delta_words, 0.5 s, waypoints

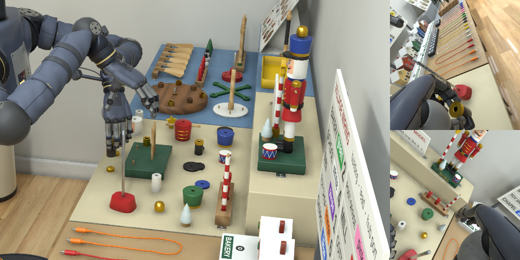R -127 654 1502, 0 100 0, 100 0 -5, 96, tips 15 -12 123, 21 106 124, 4 106 125, -13 107 122, -28 104 102. L -191 810 1621, 0 100 0, -21 0 98, 22, tips 15 -28 124, 21 -66 126, 4 -65 125, -12 -60 122, -28 -62 109. Base. Camera 953, 2 42 90, 100 -5 0

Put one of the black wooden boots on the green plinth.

L right 32 up 50 away 22 ccw 30 close 15t502489497i499508498m500502499r500500500l500499500
